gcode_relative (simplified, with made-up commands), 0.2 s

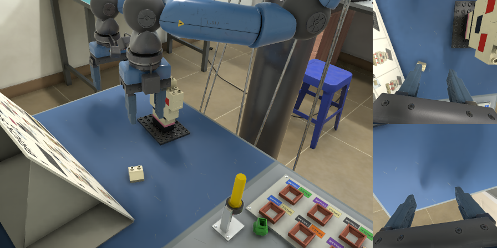R 339 -291 58, 0 0 -100, 99 -16 0, 80. L 433 -2 135, -1 0 -100, -94 33 1, 52. Base. Camera 785 457 539, -58 -55 -59, -72 69 7

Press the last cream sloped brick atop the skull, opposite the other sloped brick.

T2 G91 G1 X26.0 Y16.2 Z-31.3 A0.4 B0.3 C-3.1 S51.8
